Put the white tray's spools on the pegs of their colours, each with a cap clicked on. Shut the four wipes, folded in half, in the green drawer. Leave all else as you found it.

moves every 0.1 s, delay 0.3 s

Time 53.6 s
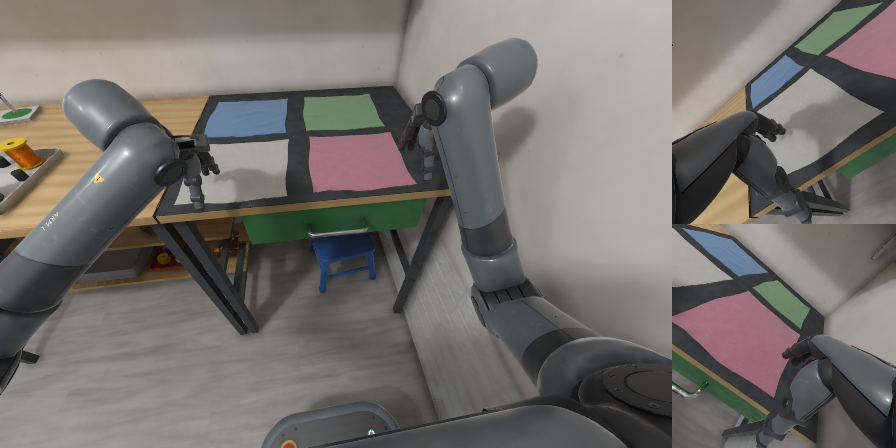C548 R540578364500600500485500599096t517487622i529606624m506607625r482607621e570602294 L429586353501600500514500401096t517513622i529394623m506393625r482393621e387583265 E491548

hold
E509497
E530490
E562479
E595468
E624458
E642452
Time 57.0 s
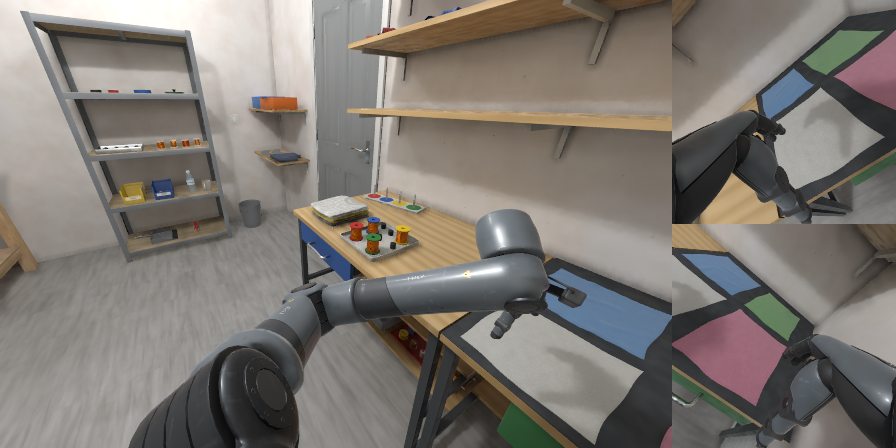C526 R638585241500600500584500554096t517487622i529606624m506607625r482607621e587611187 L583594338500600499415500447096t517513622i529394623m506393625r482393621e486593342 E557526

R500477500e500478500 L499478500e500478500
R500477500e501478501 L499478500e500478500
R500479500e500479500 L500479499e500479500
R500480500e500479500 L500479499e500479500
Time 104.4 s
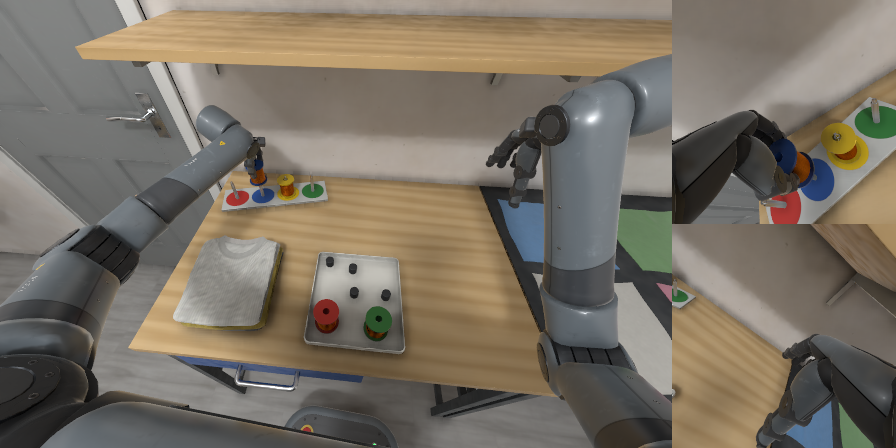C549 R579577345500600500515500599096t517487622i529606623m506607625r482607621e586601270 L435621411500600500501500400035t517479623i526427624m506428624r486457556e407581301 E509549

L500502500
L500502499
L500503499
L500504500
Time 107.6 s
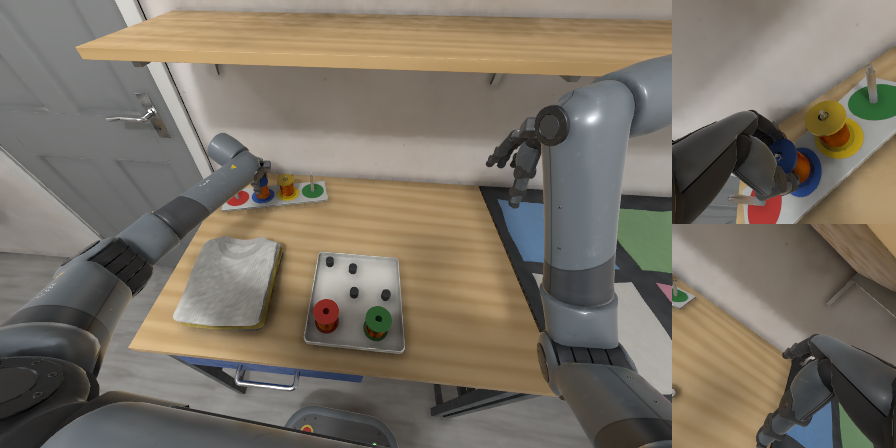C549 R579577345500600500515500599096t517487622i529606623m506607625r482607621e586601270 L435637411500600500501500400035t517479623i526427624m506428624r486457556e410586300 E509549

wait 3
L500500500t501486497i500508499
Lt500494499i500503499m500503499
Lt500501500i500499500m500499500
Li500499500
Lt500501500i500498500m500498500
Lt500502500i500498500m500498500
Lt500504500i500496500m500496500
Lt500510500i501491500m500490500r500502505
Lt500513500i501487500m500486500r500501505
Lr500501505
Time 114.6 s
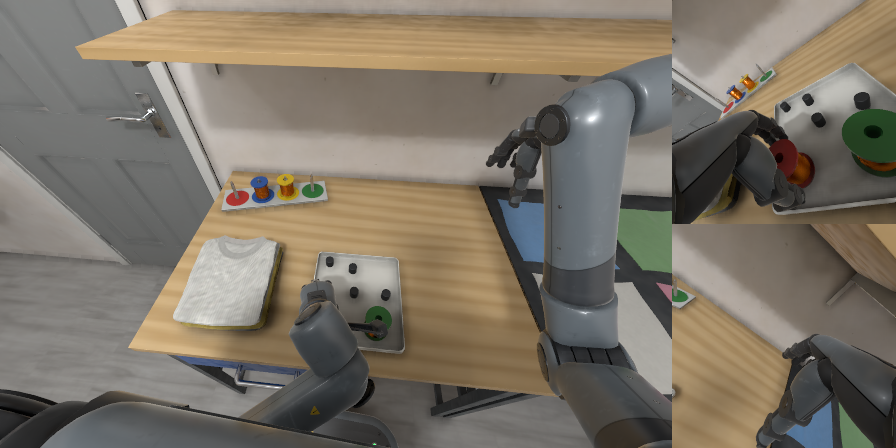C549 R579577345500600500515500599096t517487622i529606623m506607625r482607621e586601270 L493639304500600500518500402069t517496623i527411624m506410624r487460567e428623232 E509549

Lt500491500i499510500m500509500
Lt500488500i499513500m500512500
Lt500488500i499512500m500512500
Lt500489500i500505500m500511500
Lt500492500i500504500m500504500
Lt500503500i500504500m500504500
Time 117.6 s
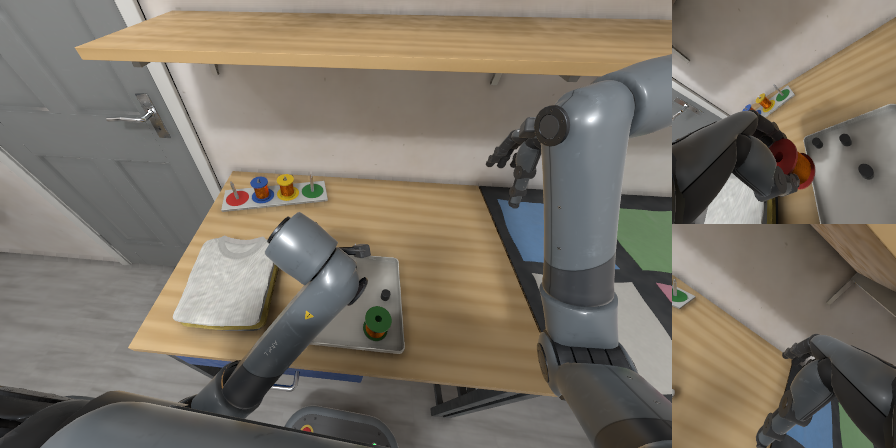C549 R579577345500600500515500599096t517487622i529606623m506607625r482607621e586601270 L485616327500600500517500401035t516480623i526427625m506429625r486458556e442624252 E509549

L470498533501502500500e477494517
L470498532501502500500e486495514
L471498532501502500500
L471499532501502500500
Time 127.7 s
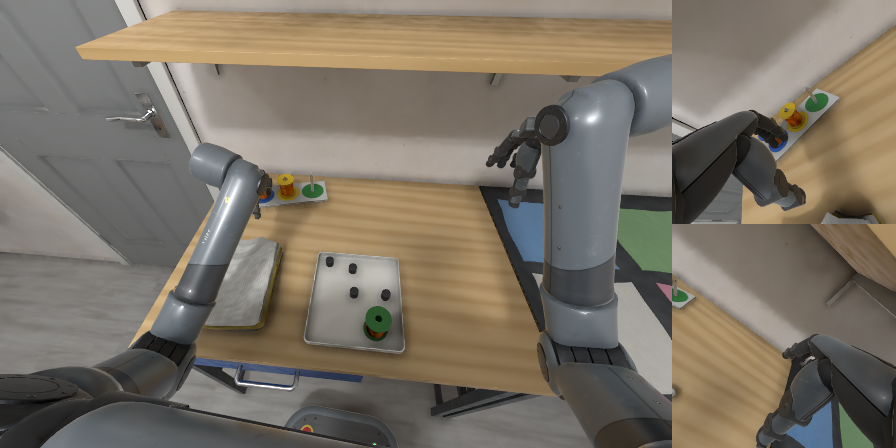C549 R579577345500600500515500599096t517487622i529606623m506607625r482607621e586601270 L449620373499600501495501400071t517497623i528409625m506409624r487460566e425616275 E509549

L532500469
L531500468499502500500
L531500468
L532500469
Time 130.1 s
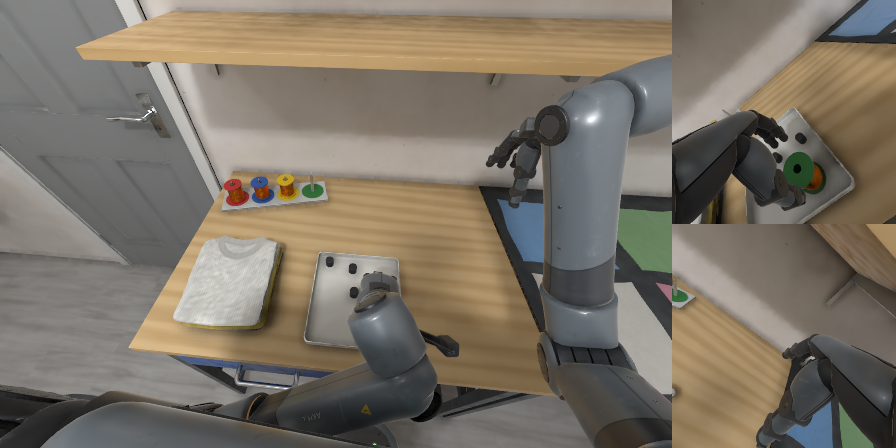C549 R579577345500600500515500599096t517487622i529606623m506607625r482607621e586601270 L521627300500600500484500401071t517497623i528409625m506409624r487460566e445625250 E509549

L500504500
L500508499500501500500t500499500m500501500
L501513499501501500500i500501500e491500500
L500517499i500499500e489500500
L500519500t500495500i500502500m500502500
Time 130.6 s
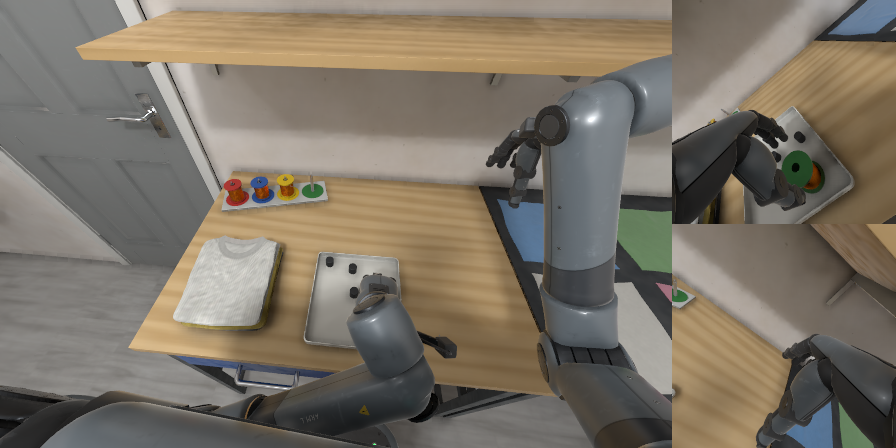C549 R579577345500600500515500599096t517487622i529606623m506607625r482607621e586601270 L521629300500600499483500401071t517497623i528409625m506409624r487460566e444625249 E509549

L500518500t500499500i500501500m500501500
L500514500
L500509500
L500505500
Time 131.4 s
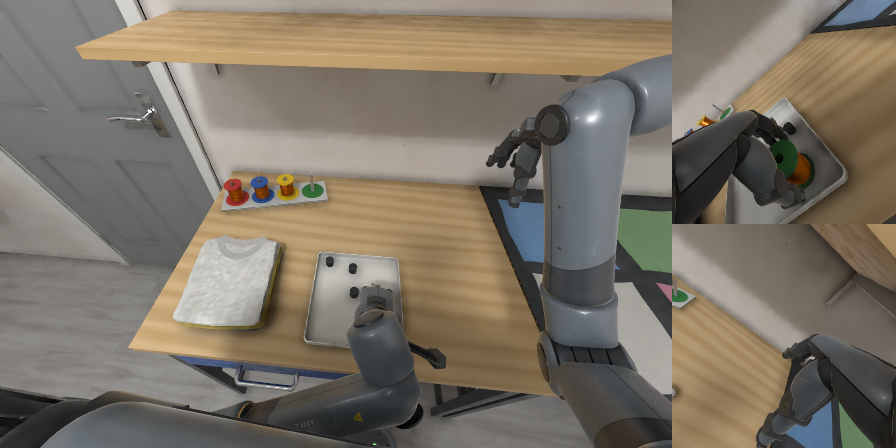C549 R579577345500600500515500599096t517487622i529606623m506607625r482607621e586601270 L521639300500600500483500402068t517495623i527411625m506411624r487460566e438625248 E509549

Lt500489500i499511500m500511500
Lt500488500i499512500m500512500
Lt500489500i499512500m500512500
Lt500501500i500501500m500501500
Lt501494499i500503499m500502499r500500499
Lt501484497i500506499m500506498r500500497
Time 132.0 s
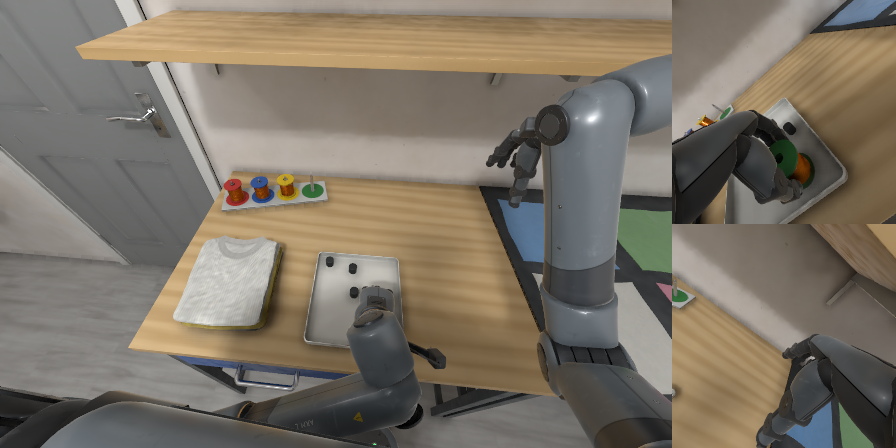C549 R579577345500600500515500599096t517487622i529606623m506607625r482607621e586601270 L521639300500600500483500402050t517486624i527420625m506420624r487460566e438625248 E509549

Lt502470492i499515497m500515496
Lt502472492i499514497r500500497
Lt503472492i499517496m500514496r500500497
Lt503473492
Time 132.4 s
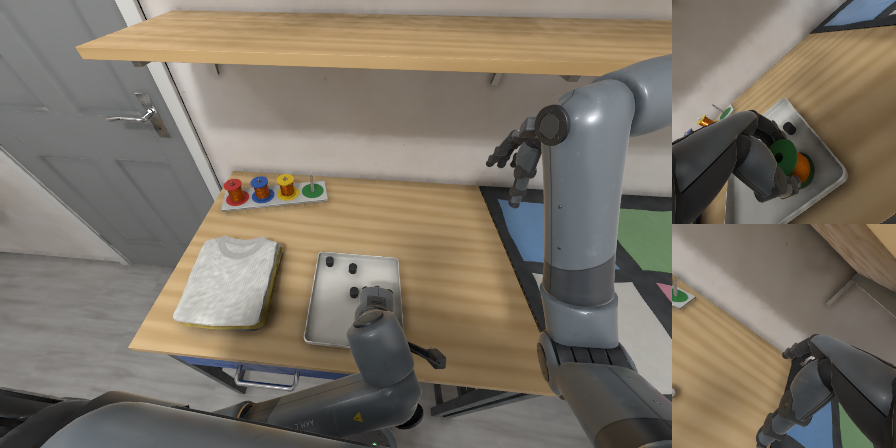C549 R579577345500600500515500599096t517487622i529606623m506607625r482607621e586601270 L521639300500600500483500402038t517480623i526425624m506426624r487460565e438625248 E509549

Lt503475493i499515497m500513497r500500497
Lt503477494i499514497m500511497r500500497
Lt503480495i499512498m500510498
Lt502482496i499510499m500508498r500499498
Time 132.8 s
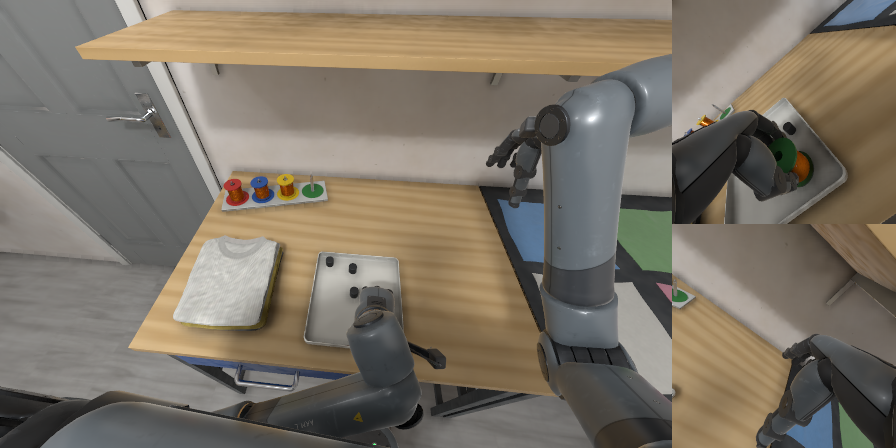C549 R579577345500600500515500599096t517487622i529606623m506607625r482607621e586601270 L521639300500600500483500402034t516478623i526427624m506428623r487460561e438625248 E509549

Lt502484496
Lt502485497i499509498m500507498r500499499
L500495499t502488498m500506499r500499499
L500486499i499508499r500499499
L499474503500500500500t501487498r500499499
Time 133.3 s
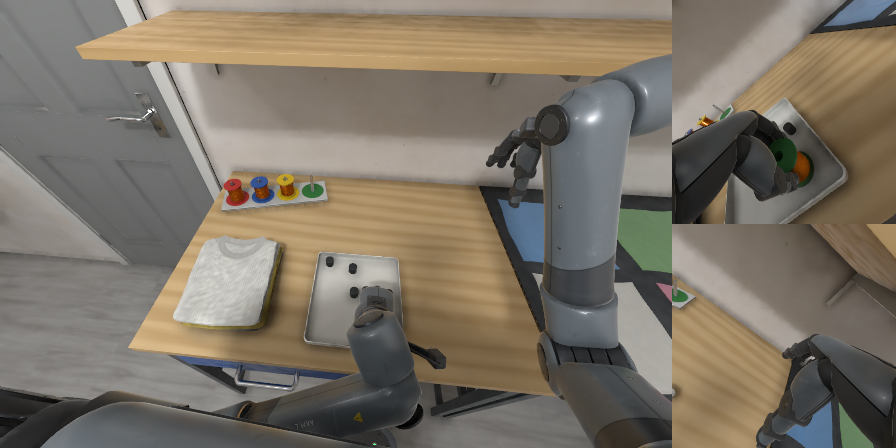C549 R579577345500600500515500599096t517487622i529606623m506607625r482607621e586601270 L521639300500600500483500402034t517478623i526426625m506428624r487459558e438625248 E509549

L498464509t501486497r500499499
L496463518
L494469528t501487497m500505498e516497523
L493474535t501488498i499507498
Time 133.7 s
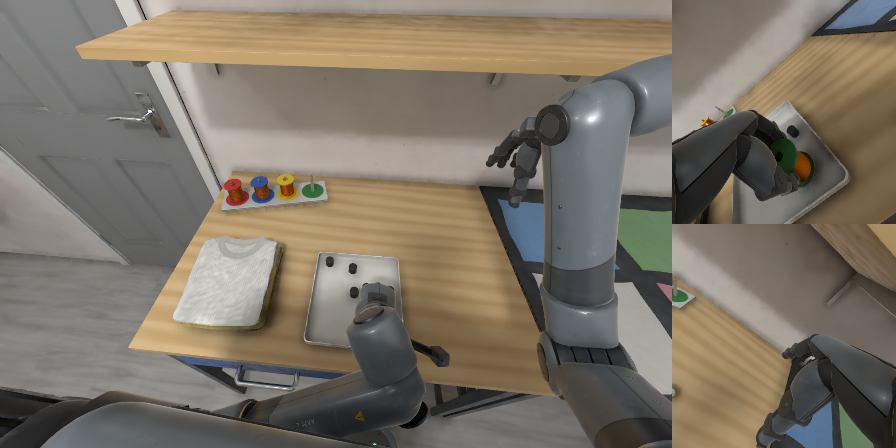C549 R579577345500600500515500599096t517487622i529606623m506607625r482607621e586601270 L521634300500600500483500402035t517479623i526427625m506428624r487458557e440625249 E509549

L491477537t501489498m500504498
L489483538
L486490540t501487498m500505499e500494521
L484496540500499500500t501484497i499509499m500507498e486492530
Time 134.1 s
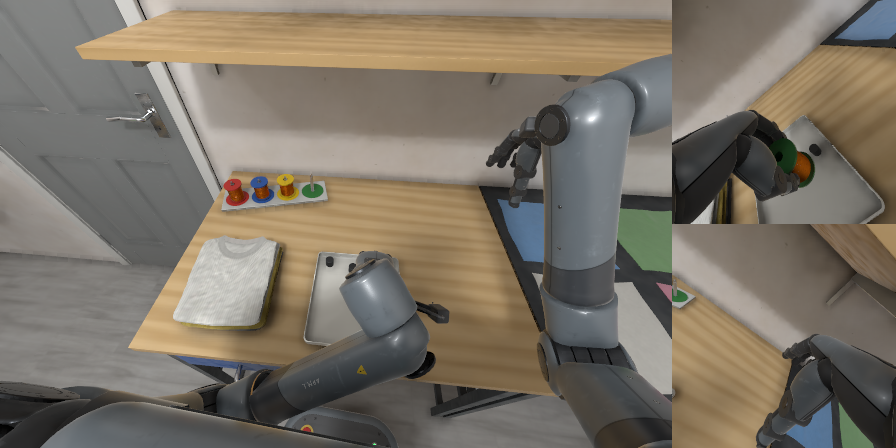C549 R579577345500600500515500599096t517487622i529606623m506607625r482607621e586601270 L519621310500600500483500402035t517479623i526427625m506428624r486457556e448624257 E509549

L483498541t501483496e473487538
L483498542501499500500t501482496i499511498m500509497e474486535
L483498541501499500500t501483497m500508498e484489524
L483498540501499500500e491492517
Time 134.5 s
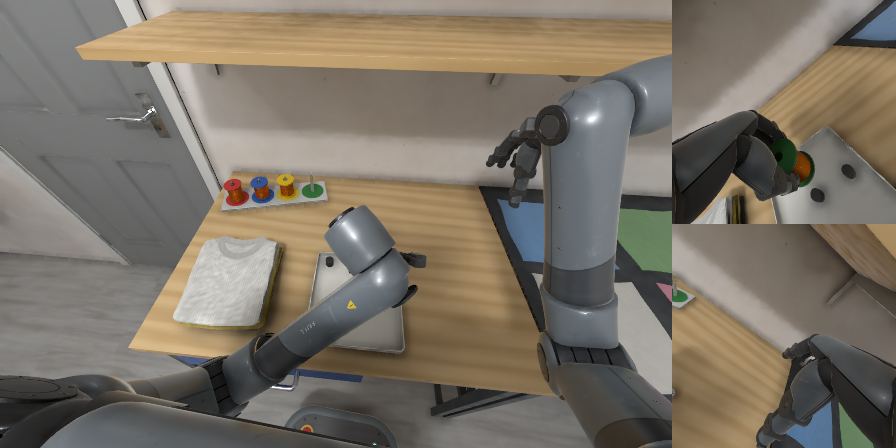C549 R579577345500600500515500599096t517487622i529606623m506607625r482607621e586601270 L513616329500600499483499401035t517479623i526427624m506428624r486457556e447621268 E509549

L484498540501499500500t502485497i499510498e495492515
L484498541501498500500t502486497i499509498m500507498e496491516
L483499541t502487497m500506498
L483499541i499508499
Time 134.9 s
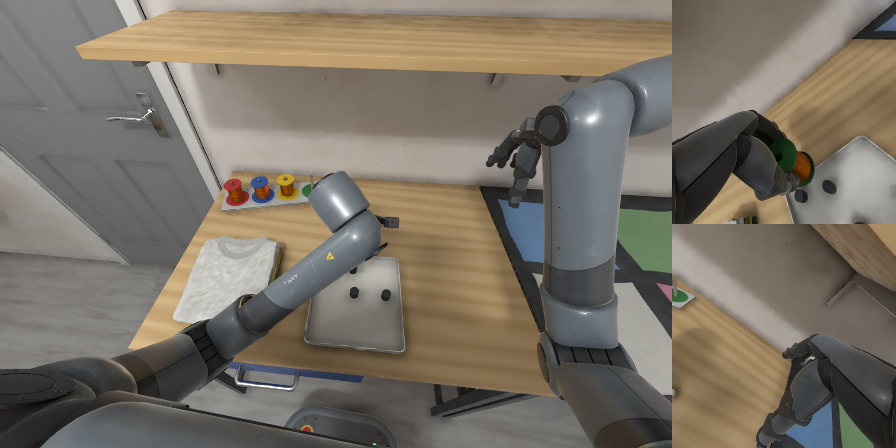C549 R579577345500600500515500599096t517487622i529606623m506607625r482607621e586601270 L506616347500600500485500401034t517479623i526427625m506428624r486457556e440616279 E509549

L483498541500499500500t501488498
L484498541t501486497
L484498541501499500500
L483499541501499500500
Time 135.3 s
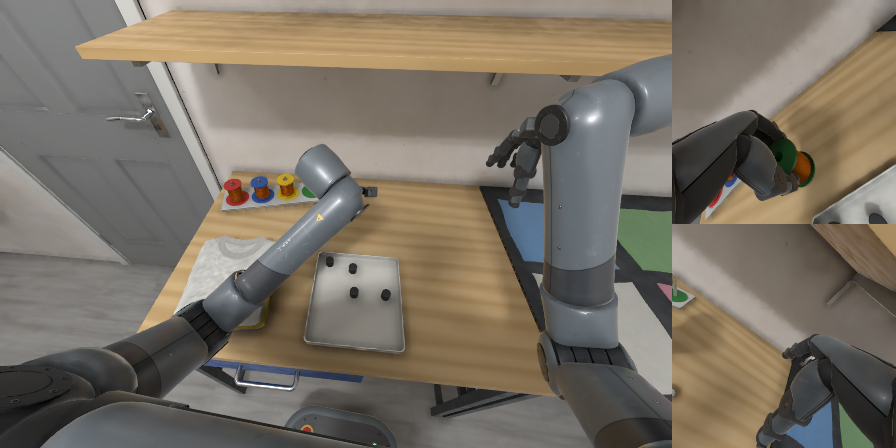C549 R579577345500600500515500599096t517487622i529606623m506607625r482607621e586601270 L499616365500600500487500401035t517479623i526427624m506429624r486457556e439611286 E509549

L483499541501499500500
L484499540501499500500t501487498
L484498541
L483498541501499500500
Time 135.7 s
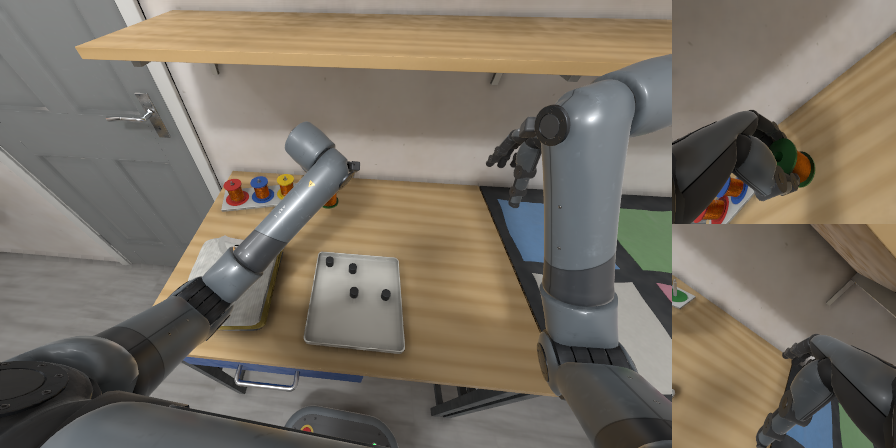C549 R579577345500600500515500599096t517487622i529606623m506607625r482607621e586601270 L491615383500600499488499401035t517479623i526427625m506429624r486457556e439605295 E509549

L484498541501499500500
L485499539501499500500t500488498
L486499536501499500500
L489502527501499501500i500507499m500505499
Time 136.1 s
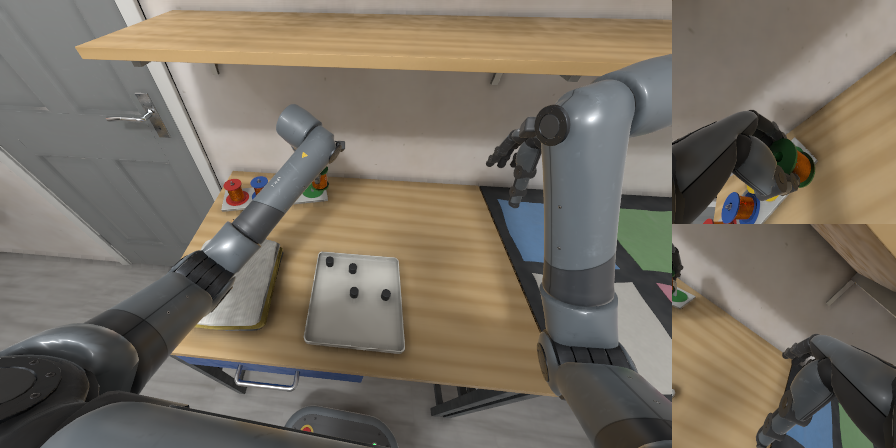C549 R579577345500600500515500599096t517487622i529606623m506607625r482607621e586601270 L484615400500600499490499401035t517479623i526427625m506429624r486457556e440597303 E509549

L493507516t501489498
L498509506
L500504501
hold
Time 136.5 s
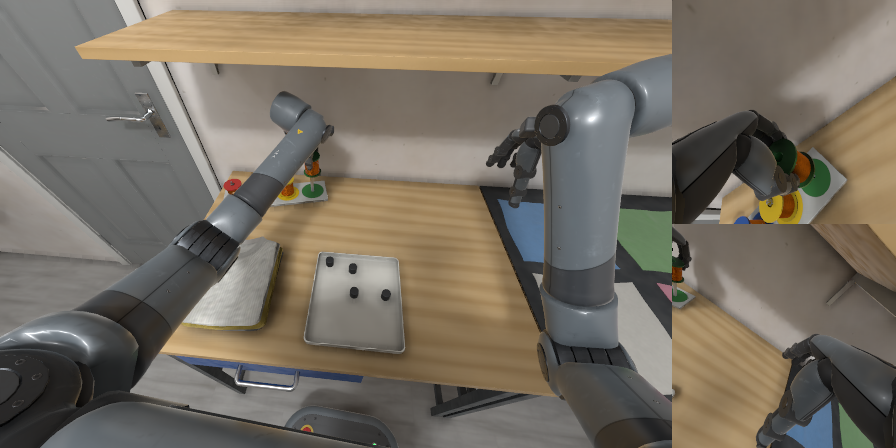C549 R579577345500600500515500599096t517487622i529606623m506607625r482607621e586601270 L479615414500600499491499400035t517479623i526427625m506429624r486457556e444587310 E509549

hold
Lt501490498
L500500499
L500502498i500506499
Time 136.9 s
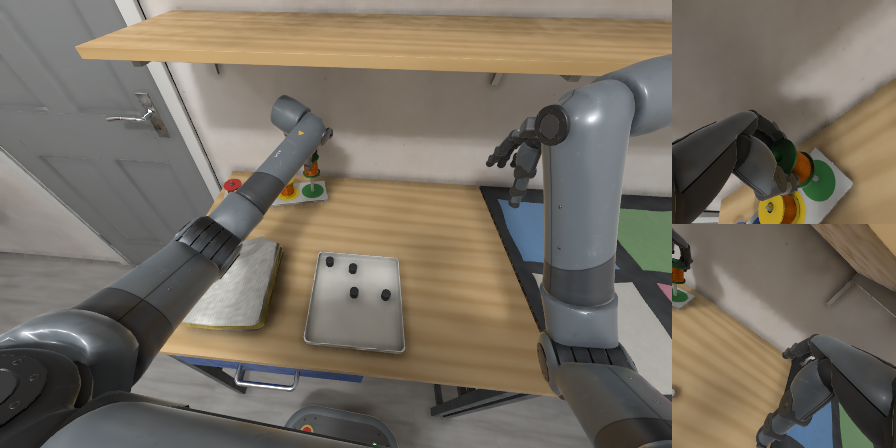C549 R579577345500600500515500599096t517487622i529606623m506607625r482607621e586601270 L478618417499600500491500400035t517479623i526427625m506428625r486457556e445586310 E509549

L500502498
L500502499
L500502499t502488498
L500502499
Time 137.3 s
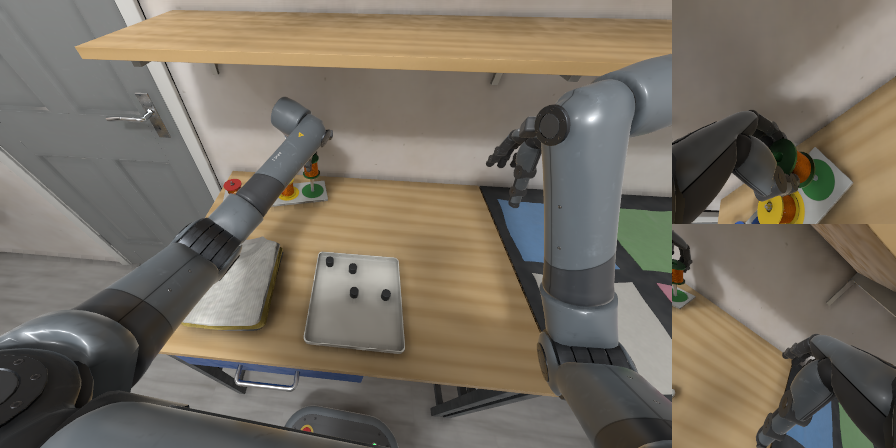C549 R579577345500600500515500599096t517487622i529606623m506607625r482607621e586601270 L478619417499600500491500400035t517480623i526427625m506429625r486457556e444587310 E509549

L500501500
L500502500
L500502499
L500502499
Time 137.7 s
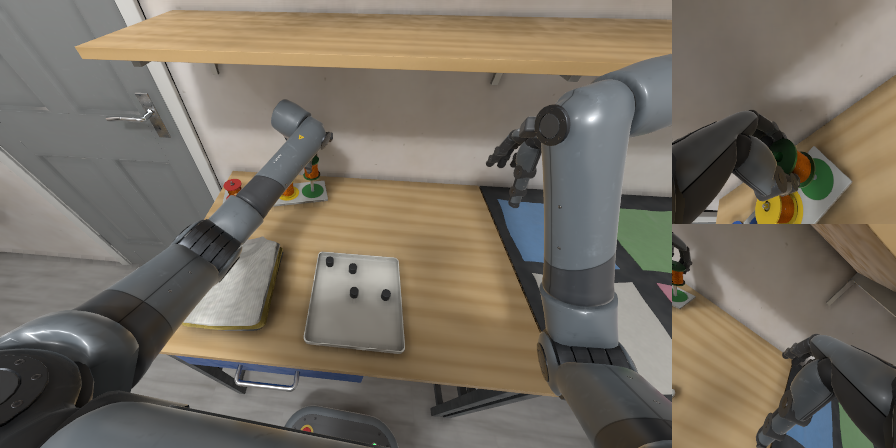C549 R579577345500600500515500599096t517487622i529606623m506607625r482607621e586601270 L478620417499600500491500400035t517480623i526427625m506429625r486457556e444587310 E509549

L500501500
L500501500
L500501499
L500502499
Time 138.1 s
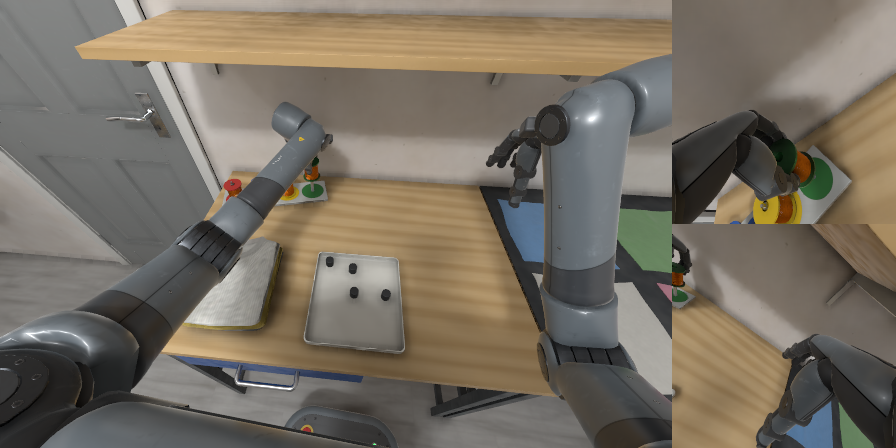C549 R579577345500600500515500599096t517487622i529606623m506607625r482607621e586601270 L477622417499600500491500400035t517480623i526427625m506429625r486457556e444587310 E509549

L500503500
L500505500
L500499500t500489498
hold
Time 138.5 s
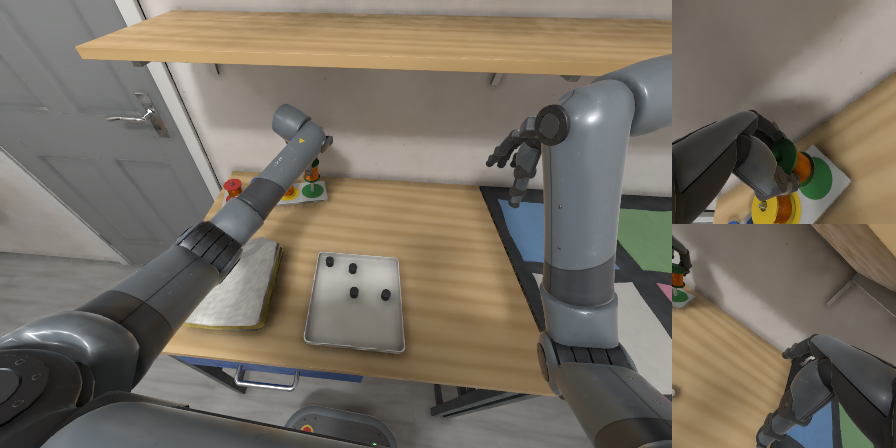C549 R579577345500600500515500599096t517487622i529606623m506607625r482607621e586601270 L477623417499600500491500400035t517480623i526427625m506429625r486457556e444588309 E509549

hold
hold
hold
L500497499
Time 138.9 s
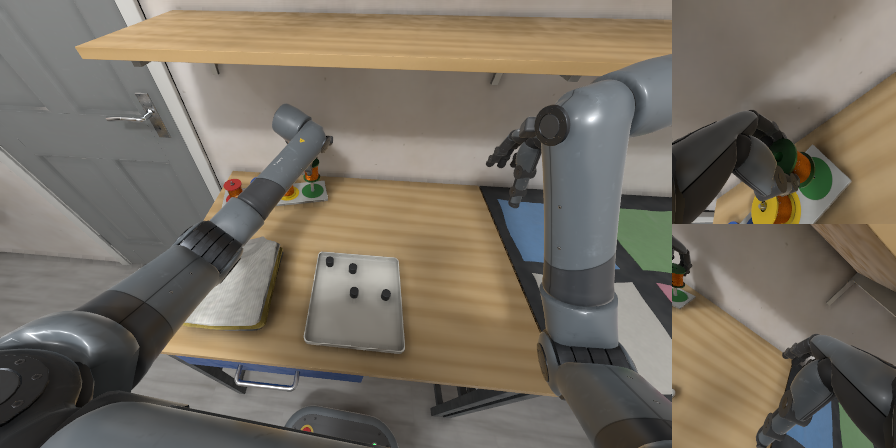C549 R579577345500600500515500599096t517487622i529606623m506607625r482607621e586601270 L478623417499600500491500400035t517480623i526427625m506429625r486457556e445588309 E509549

L500498499
L500500500
L500501500
L500501500
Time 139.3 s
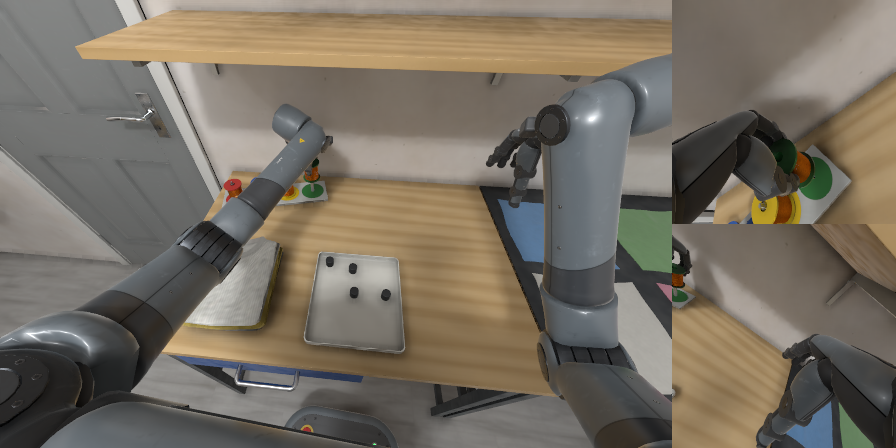C549 R579577345500600500515500599096t517487622i529606623m506607625r482607621e586601270 L478623417499600500491500400035t517480623i526427625m506429625r486457556e445588309 E509549

L499501499
L500503499
L500504500
L500504500
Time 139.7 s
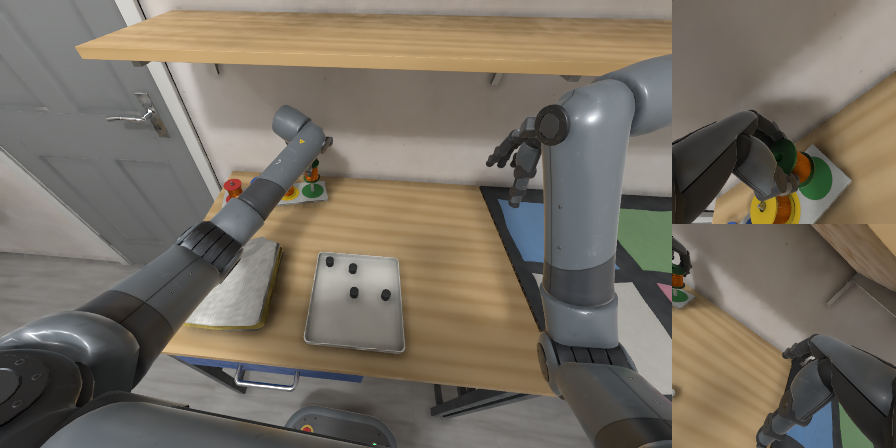C549 R579577345500600500515500599096t517487622i529606623m506607625r482607621e586601270 L477623417499600500491500400035t517480623i526427625m506429625r486457556e445588309 E509549

L500503500
L500504499
L500504499
L500504500
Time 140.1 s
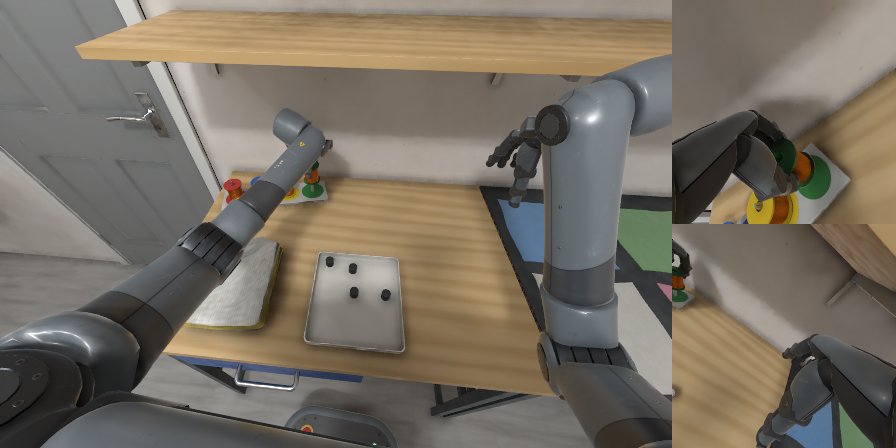C549 R579577345500600500515500599096t517487622i529606623m506607625r482607621e586601270 L477626417499600500491500400035t517480623i526427625m506429625r486457556e445588309 E509549

L500503500
L500503500
L500504499
L500504499
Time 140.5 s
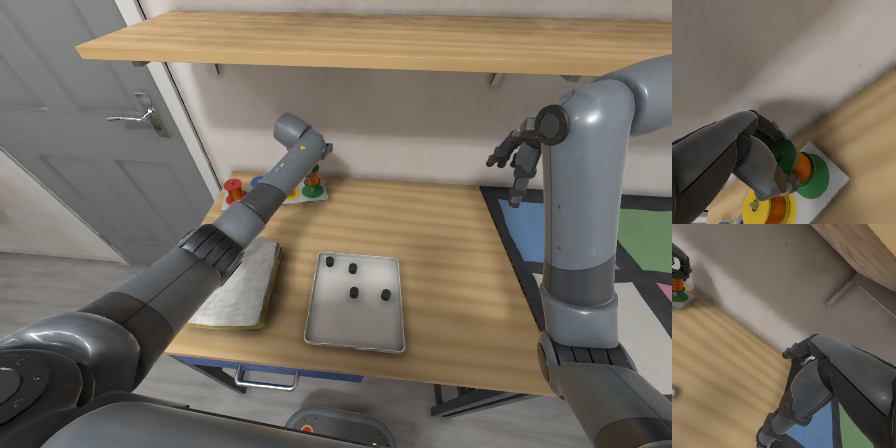C549 R579577345500600500515500599096t517487622i529606623m506607625r482607621e586601270 L477628417499600500491500400035t517480623i526427625m506429625r486457556e445589309 E509549

L500504500
L500504500
L500504500
L500504499t502489499i500507499m500505498
